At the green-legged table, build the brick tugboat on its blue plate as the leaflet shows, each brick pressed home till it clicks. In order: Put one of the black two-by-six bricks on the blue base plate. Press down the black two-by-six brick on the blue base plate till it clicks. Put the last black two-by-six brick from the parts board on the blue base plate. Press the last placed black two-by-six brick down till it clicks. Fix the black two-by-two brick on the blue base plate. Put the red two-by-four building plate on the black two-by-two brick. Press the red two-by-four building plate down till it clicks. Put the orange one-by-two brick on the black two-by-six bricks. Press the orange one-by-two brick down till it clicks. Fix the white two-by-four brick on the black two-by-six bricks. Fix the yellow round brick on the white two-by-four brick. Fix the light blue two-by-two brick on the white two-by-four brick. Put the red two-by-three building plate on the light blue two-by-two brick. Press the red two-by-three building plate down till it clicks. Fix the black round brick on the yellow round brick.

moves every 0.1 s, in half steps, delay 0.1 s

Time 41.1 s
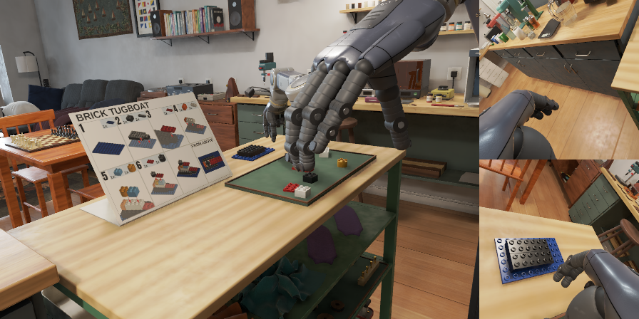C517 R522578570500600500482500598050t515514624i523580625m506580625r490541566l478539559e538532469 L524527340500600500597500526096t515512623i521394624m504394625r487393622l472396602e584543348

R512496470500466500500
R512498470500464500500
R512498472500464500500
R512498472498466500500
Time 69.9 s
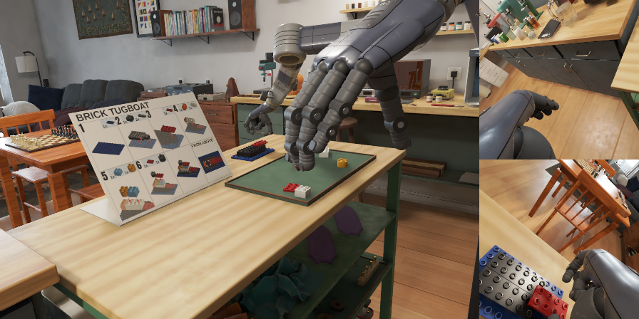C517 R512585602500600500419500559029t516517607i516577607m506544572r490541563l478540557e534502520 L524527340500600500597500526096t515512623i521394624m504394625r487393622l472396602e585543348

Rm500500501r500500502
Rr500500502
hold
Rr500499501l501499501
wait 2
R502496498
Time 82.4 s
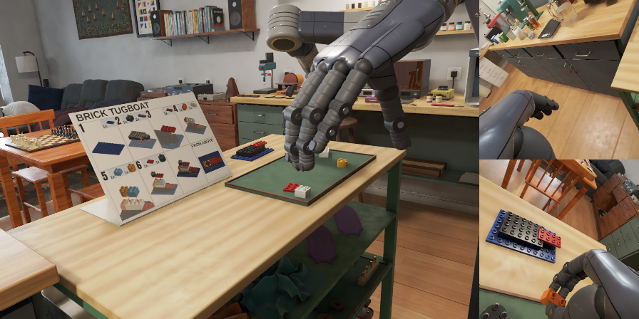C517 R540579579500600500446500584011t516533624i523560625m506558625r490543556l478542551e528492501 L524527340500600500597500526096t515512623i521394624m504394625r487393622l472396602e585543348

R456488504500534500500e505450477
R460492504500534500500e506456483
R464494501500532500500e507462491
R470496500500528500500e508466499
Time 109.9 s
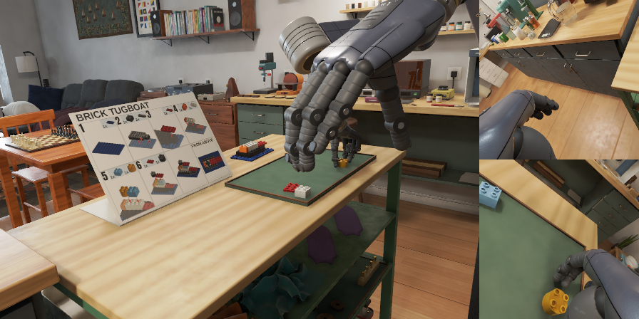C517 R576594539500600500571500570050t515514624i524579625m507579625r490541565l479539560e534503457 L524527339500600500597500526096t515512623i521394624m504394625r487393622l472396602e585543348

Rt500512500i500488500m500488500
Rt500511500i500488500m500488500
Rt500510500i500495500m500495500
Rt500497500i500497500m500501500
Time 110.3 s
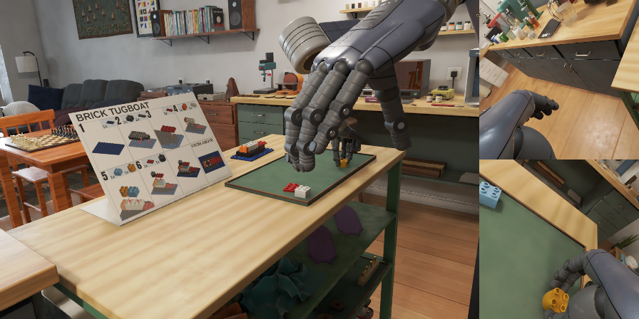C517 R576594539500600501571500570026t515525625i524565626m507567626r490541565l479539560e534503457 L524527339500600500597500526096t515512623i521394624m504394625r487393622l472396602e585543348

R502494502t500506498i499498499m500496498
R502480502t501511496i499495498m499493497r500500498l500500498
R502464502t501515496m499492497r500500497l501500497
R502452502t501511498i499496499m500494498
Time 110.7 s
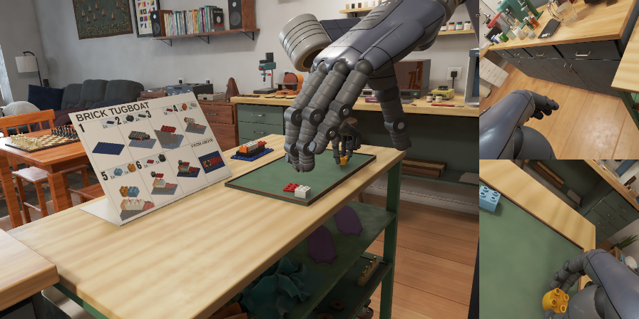C517 R576591539500600500571500570025t515526624i524564625m506567626r490541564l479539559e534501457 L524527340500600500597500526096t515512623i521394624m504394625r487393622l472396602e585543348

R497454505m500494498r500500497l501501497e505468491 Le498500500
R491466507r500500497
R491482509t500511497l500500498
Rr500500497l500500498
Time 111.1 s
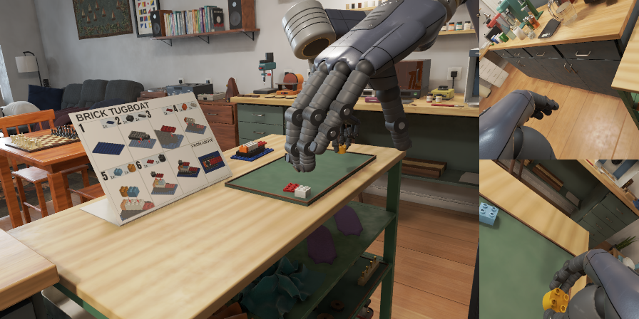C517 R574582540500600500571500570025t515526625i524564625m506567625r490541561l479540555e535495455 L524527339500600500597500526096t515512623i521394624m504394625r487393622l472396602e585543348

R500500502
Ri499495499r500501497l500501498
hold
hold
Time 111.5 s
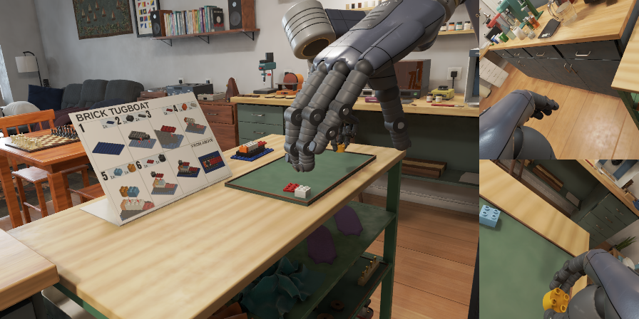C517 R574582540500600500571500570024t515526624i524564625m506567625r491541558l479540553e535495455 L524527339500600500597500526096t515512623i521394624m504394625r487393622l472396602e585543348

R493492507500494500500r499501499l500501499
R480486515500488500500
R467482523500480500500
R458480530498474500500
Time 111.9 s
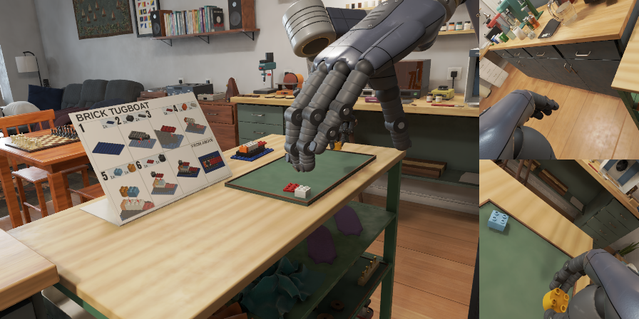C517 R570580542500600500566500575024t515526624i524564626m506567625r490542557l478541552e535494455 L524527339500600500597500526096t515512623i521394624m504394625r487393622l472396602e585543348

R452480533500470500500e495472519
R452484533500466500500e494472517
R452488533500464502500e493472523
R456490531500466502500e492466531
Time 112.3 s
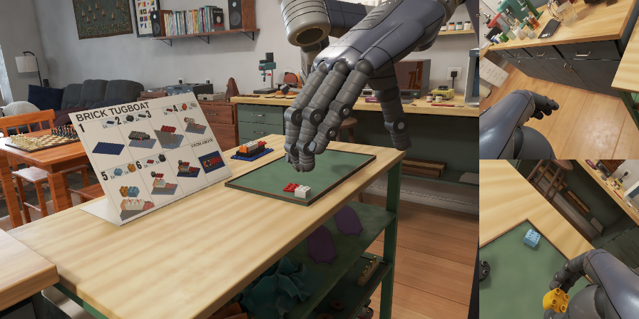C517 R559576549500600500546500589024t515526624i524564626m506567625r490542557l478541552e534489458 L524527339500600500597500526096t515512623i521394624m504394625r487393622l472396602e585543348

R456494529500466500500e493462537
R458496528500466500500e494462541
R460496528500466500500e495478533
R462496528500466500500e494508517
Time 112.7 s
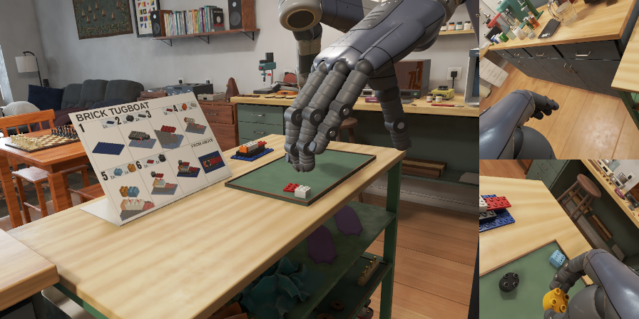C517 R548574556500600499518501598024t515526624i524564626m506567625r490542557l478541552e532479469 L524527340500600500597500526096t515512623i521394624m504394625r487393622l472396602e585543348

R462496528502464502500e493528505
R463498525500464502500
R461498526500464500500t500512497i499495498m500493498r500501499l500501499
R461498526502464500500
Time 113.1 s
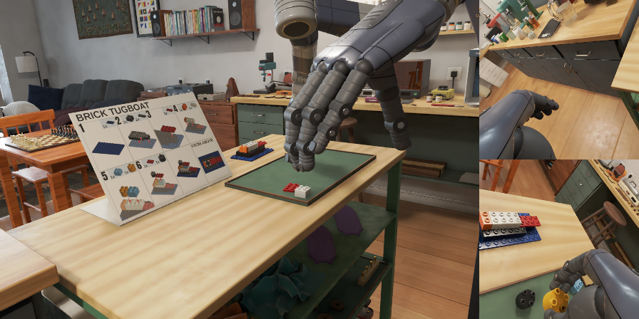C517 R540574562500600500494500600024t515526624i524564626m506567625r490542556l478541552e530485470 L524527339500600500597500526096t515512623i521394624m504394625r487393622l472396602e584543348

R461500526500466502500
R462500528500466502500t501513497e492528527
R462500528500466500500i499494499e492522531
R462502528500466500500t501514496m500492497
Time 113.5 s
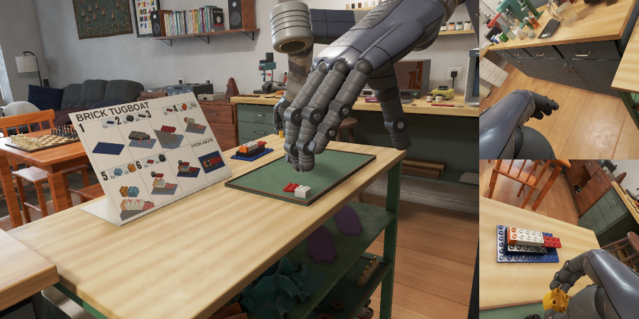C517 R530574568500600500468500595024t515526624i524564625m506567626r490543556l478542551e528493474 L524527340500600500597500526096t515512623i521394624m504394625r487393622l472396602e585543348

R460504528500466502500
R457504526500466502500i499494498
R456502529500466500500e496516541
R456504531500466500500e499512547
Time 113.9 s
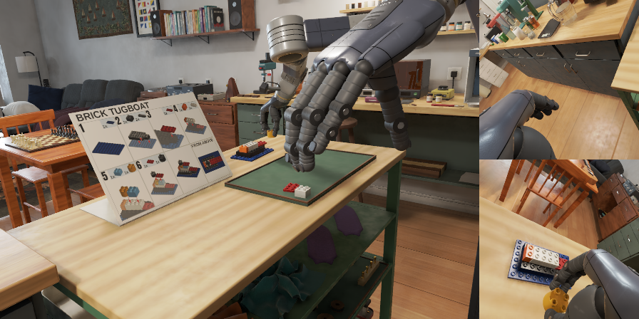C517 R520575574500600500444500583024t515526624i524564625m506567626r490543556l478542551e527499481 L524527340500600500597500526096t515512623i521394624m504394625r487393622l472396602e585543348

R452506533500466502500e499516551
R448512534500466502500e502516554
R450518533500468500500
R450516533500472502500
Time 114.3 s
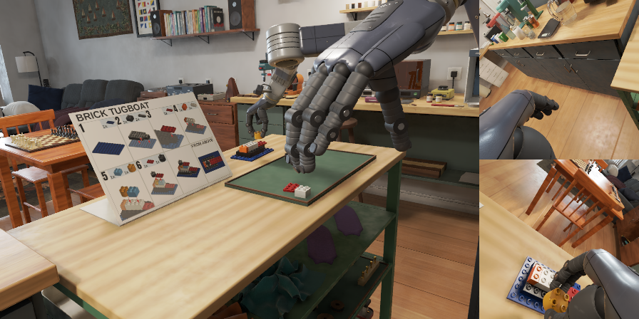C517 R509578581501600500424501565024t515526624i524564625m506567626r490543556l478542551e527502493 L524527340500600500597500526096t515512623i521394624m504394625r487393622l472396602e584544347

R459518526500484502500
R472516518500494502500
R487508508
hold
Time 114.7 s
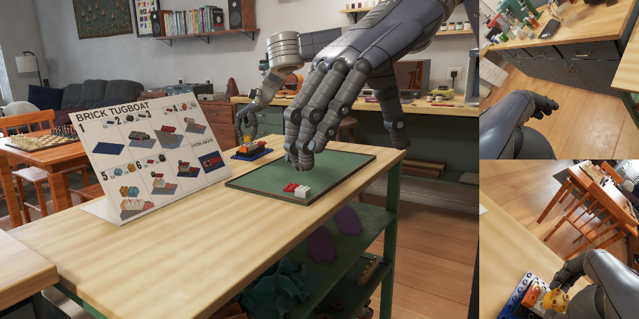C517 R501582587500600499417501556024t515526624i524564625m506567626r490543556l478542551e529506502 L524527340500600500597500526096t515512623i521394624m504394625r487393622l472396602e584543347

hold
hold
R502498500
hold
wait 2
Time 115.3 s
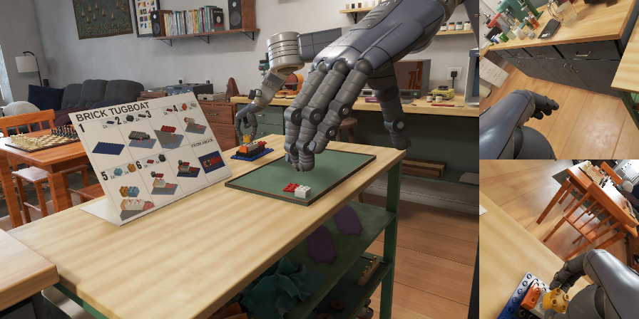C517 R500582587500600500417500556024t515526624i524564625m506567626r490543556l478542551e529507502 L524527340500600500597500526096t515512623i521394624m504394625r487393622l472396602e584543347

hold
R504496497
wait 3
R500502498500502500500
R499504496
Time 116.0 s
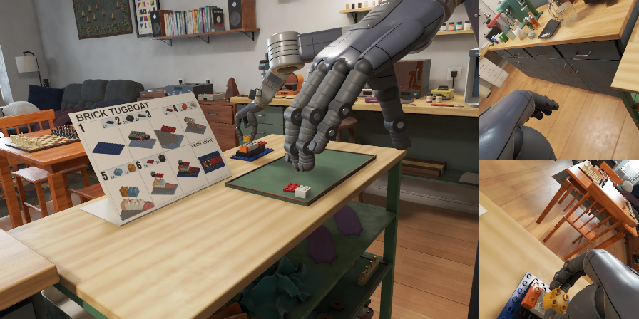C517 R500581586500600500417500556024t515526624i524564625m506567626r490543556l478542551e529507502 L524527340500600500597500526096t515512623i521394624m504394625r487393622l472396602e584543347

hold
R502500498
R502504498
R502508498
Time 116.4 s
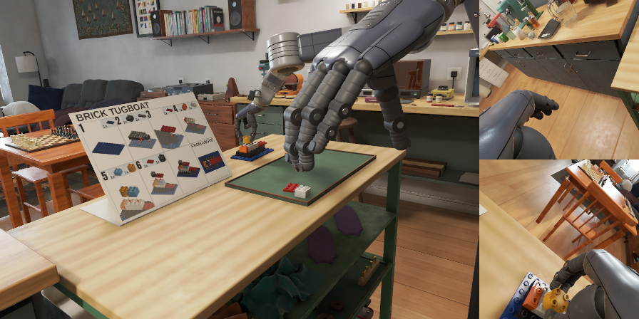C517 R500582586500600500418500557024t515526624i524564625m506567626r490543556l478542551e529507502 L524527340500600500597500526096t515512623i521394624m504394625r487393622l472396602e584543347

R502510500
R502508500
hold
Rt500512498i500495499
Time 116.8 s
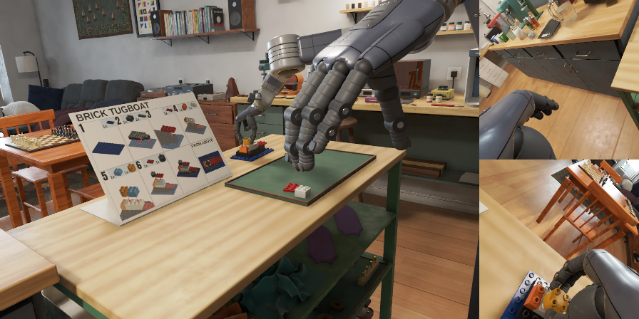C517 R500584586500600500418500557024t515526624i524564625m506567625r490543556l478542551e529508502 L524527340500600500597500526096t515512623i521394624m504394625r487393622l472396602e584543347

Rt500513497
Rt501514497i499494498
hold
hold
R504506499t502522493i498491497m499488495r500500501l501499501
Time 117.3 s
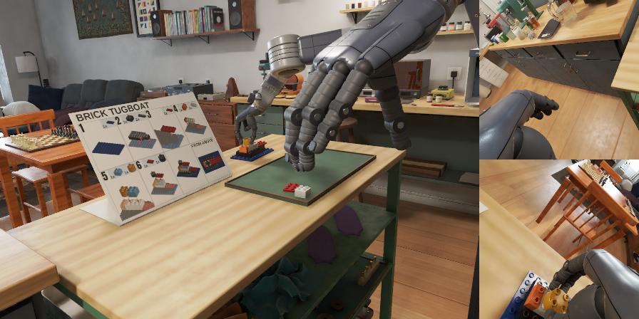C517 R500584586500600500418500557024t515526624i524563625m506567625r490543556l478542551e529508502 L524527340500600500597500526096t515512623i521394624m504394625r487393622l472396602e584543347

R504510499t503531489i498486495m499484493
R504514499t503531488
R502518500r500500499
R502522500m500484494l500501499
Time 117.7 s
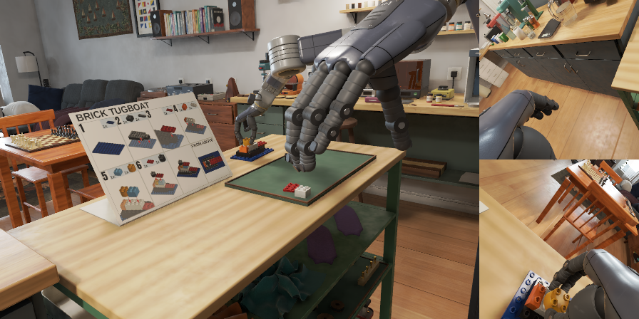C517 R500585586500600500418500557022t515527624i524563625m506566625r490543557l479541552e529509502 L524527339500600500597500526096t515512623i521394624m504394625r487393622l472396602e584543347

R502524500
R502526500
R502524500
R502516502
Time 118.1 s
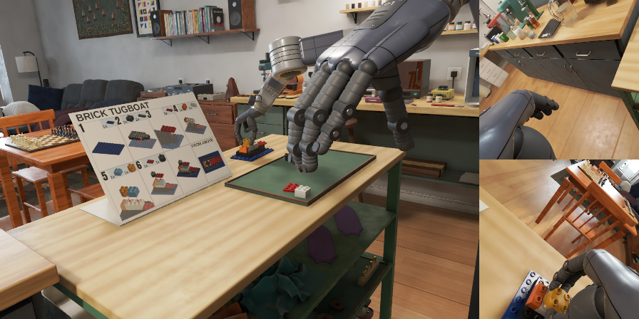C517 R500586586499600501418499557022t514527623i524562624m506566625r490543556l478542551e529510502 L525527339500600500597500526096t515512623i521394624m504394625r487393622l472396602e584543347

R502508502
R502504500e499494496
R504500499t504531489e499492496
Re500498498
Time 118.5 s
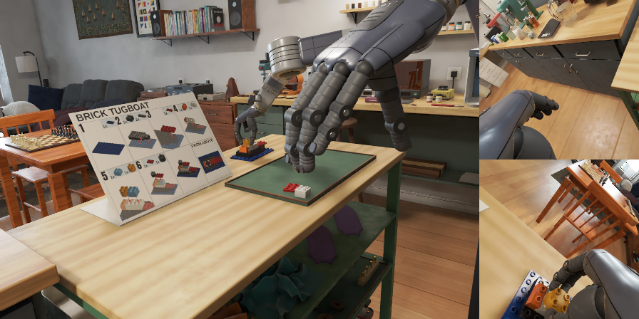C517 R500585586500600500418500557022t514527624i524562624m506566625r490543556l478542551e529509502 L524527339500600500597500526096t515512623i521394624m504394625r487393622l472396602e584543347

R502500500500500500500
hold
hold
hold
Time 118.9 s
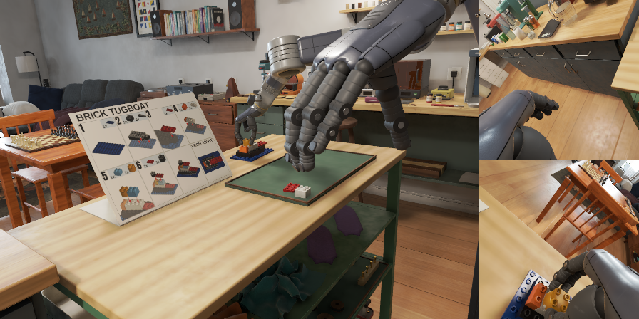C517 R500585586500600500418500557023t515526624i524563625m506567625r490543556l478542551e529509502 L524527340500600500597500526096t515512623i521394624m504394625r487393622l472396602e584543347

Rt501516496i498493498m500491497
R502498500t500501500i500499500m500499500
Rt500499500i500501500m500501500
R504494499t500498500i500503500m500503500
R504482499t500497500i500504500m500504500
R506466501t500493500i500509500m500508500r500499502l500499501
R524452501500498500500t500489500i500513500m500511500r500498506l501497503e496470499
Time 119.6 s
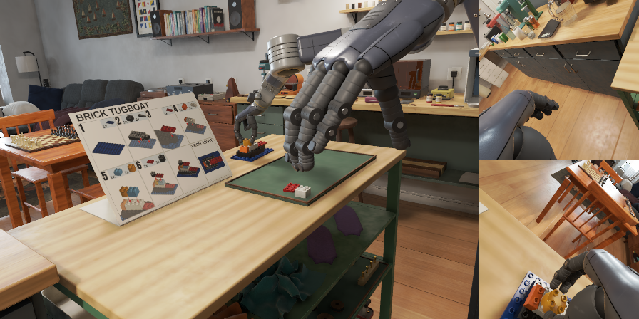C517 R500583586500600500418500557031t514523624i524567625m506570625r490543556l478542551e529508501 L524527340500600500597500526096t515512623i521394624m504394625r487393622l472396602e584543347

R544446500500496500500t501492500m500508500r500499505l500498504
R571458500500494500500i499506500r500499503l501498506
R589472503500490500500r500500502e503484520
R600488504498488500500i500501500r500500502l501500504e507490533
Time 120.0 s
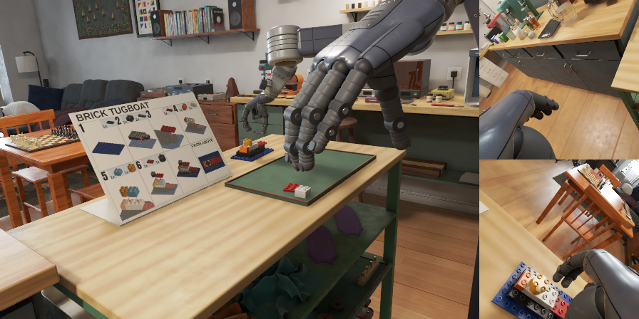C517 R512573586500600501416500554050t515514624i524579625m506580625r490541561l479539556e528502501 L524527340500600500597500526096t515512623i521394624m504394625r487393622l472396602e584543347

R599496502498486500500r500500502l500500502e510502539
R600502504500486500500r500500502e512506545
R599510502500486500500r500500502l500500501e518516552
R599516502498486500500r500500502e520518554
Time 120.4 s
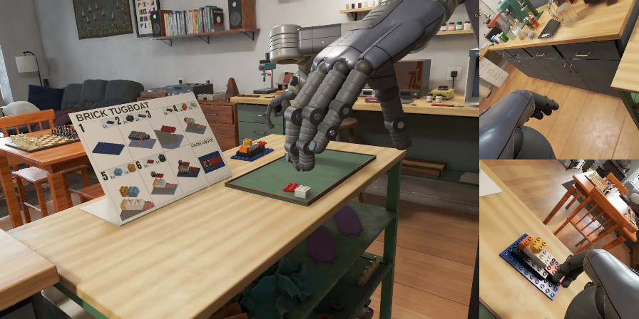C517 R534573587500600501411499545051t515513624i524579625m506580625r490541564l479539559e530502510 L524527340500600500597500526096t515512623i521394624m504394625r487393622l472396602e584543347

R595522502500488500500r500500502e527522559
R587530502500490500500e528528553
R575532501498492498500e527528545
R553528501
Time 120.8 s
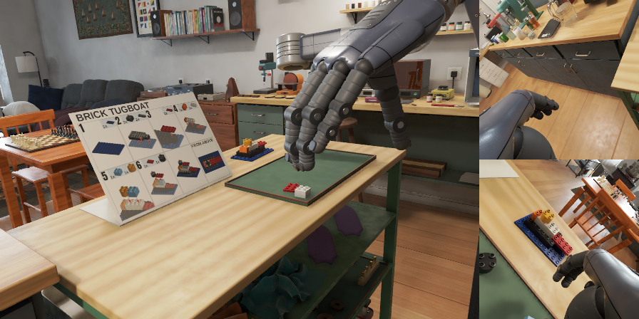C517 R554578588500600500407500537051t515513624i524579625m506580625r490541566l479539560e536507523 L524527340500600500597500526096t515512623i521394624m504394625r487393622l472396602e584543347

R534520499
R518510499
hold
hold
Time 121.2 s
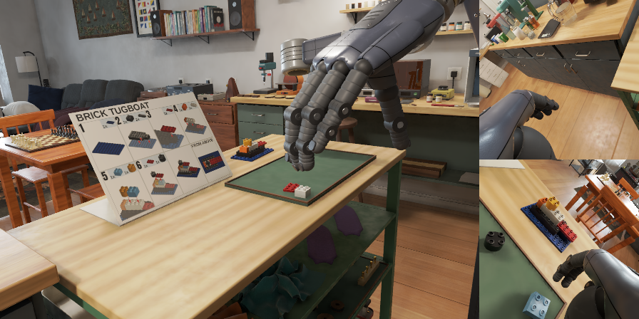C517 R560582588500600500407500536051t515513624i524579625m506580625r490541566l479539560e539511528 L524527340500600500597500526096t515512623i521394624m504394625r487393622l472396602e584543347

R504510497
R505522495
R503534495
R502542498e506520501
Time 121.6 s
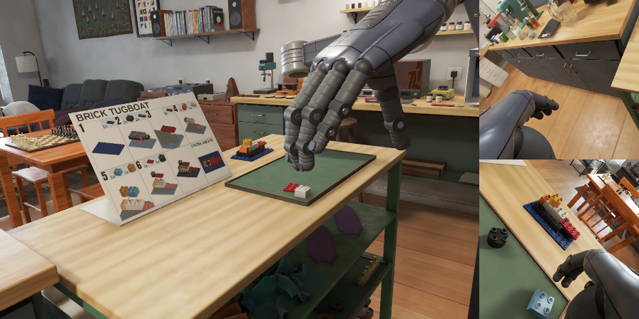C517 R560586587500600500407500536051t515513624i524579625m506580625r490541566l479539560e540513528 L524527340500600500597500526096t515512623i521394624m504394625r487393622l472396602e584543347

R504538497e507514503
R504526499e504510501
R504514499
hold
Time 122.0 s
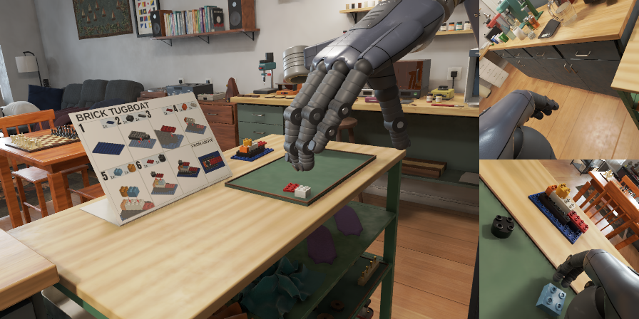C517 R561594587501600499407501536051t515513624i524579625m506580625r490541566l479539560e541516528 L524527340500600500597500526096t515512623i521394624m504394625r487393622l472396602e584543347

hold
hold
Rt500509500i500492500m500491500
Rt500512500i500488500m500488500
Rt500512500i500489500m500488500
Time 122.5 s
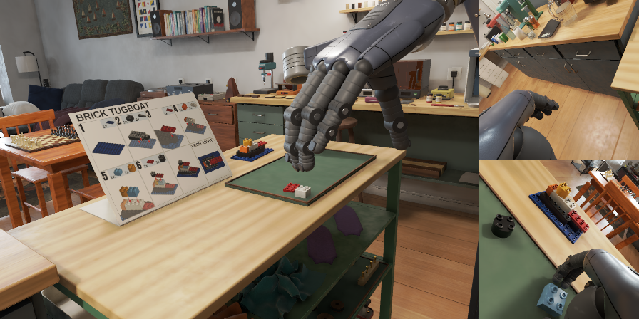C517 R560594587500600500407501536042t515518624i524575625m506575626r490541566l479539560e541517528 L524527340500600500597500526096t515512623i521394624m504394625r487393622l472396602e584543347

Rt500510500i500489500m500488500
Rt500503500i500490500m500498500
Rt500503499i499500500m500499499
Rt501511497i498500499m500497498r500500497l500500498
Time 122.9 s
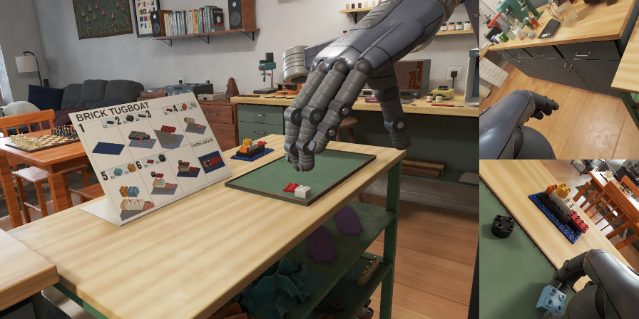C517 R560593587500600500407500536028t515523625i525565626m506567626r490541566l479539560e541516528 L524527340500600500597500526096t515512623i521394624m504394625r487393622l472396602e584543347

Rt502516496i498498498m500495497l501500497
R502492500t501513496i499495498m500494497r500500497
R502480500t501514497i499491498m500491497r500500497l501501497
R500464498
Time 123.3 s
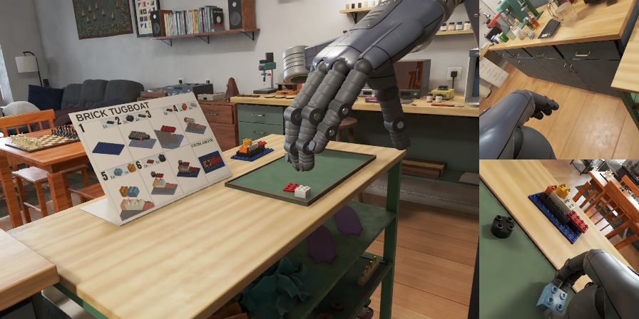C517 R560592587500600500407501536027t516526624i523568625m506568625r490541563l479539557e541516528 L524527340500600500597500526096t515512623i521394624m504394625r487393622l472396602e584543347

R500450498r500500497l500500498
R496452501i500493499r500500497l500500498e492472497
R488466502
R490482499r500501497l500501498
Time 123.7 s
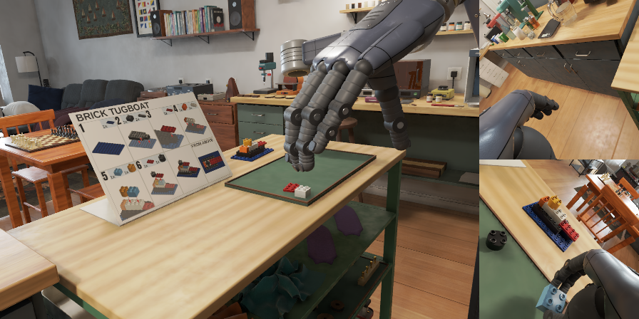C517 R559583587500600500407500536027t516525624i524567626m506566625r490540559l479540554e539512527 L524527340500600500597500526096t515512623i521394624m504394625r487393622l472396602e584543347

hold
R500498500
Rm499493498r499501499l500501499
hold
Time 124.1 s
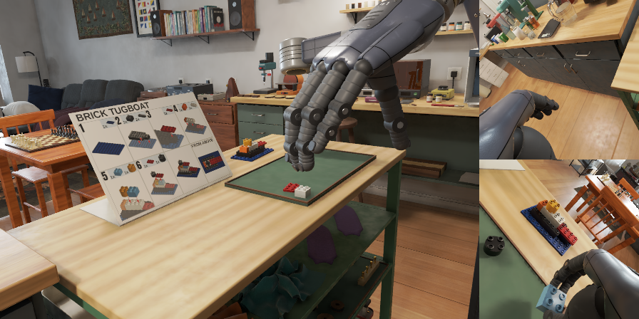C517 R558582587500600500407501536027t516525624i524567626m507566625r490541557l479541552e538510526 L524527340500600500597500526096t515512623i521394624m504394625r487393622l472396602e584543347

hold
R504482499
R498464500
R478450501500502502500e486466484
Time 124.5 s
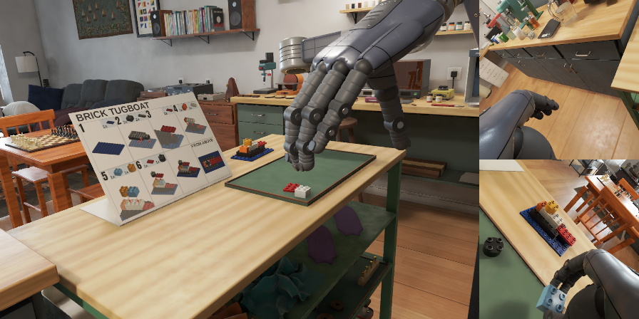C517 R558579588501600500407501536027t516525624i524567626m506567626r490542556l478542552e538510526 L524527340500600500597500526096t515512623i521394624m504394625r487393622l472396602e584543347

R456446504500504500500
R430458508500510500500
R409476511500512500500e474480449
R401488512500514500500e479486453
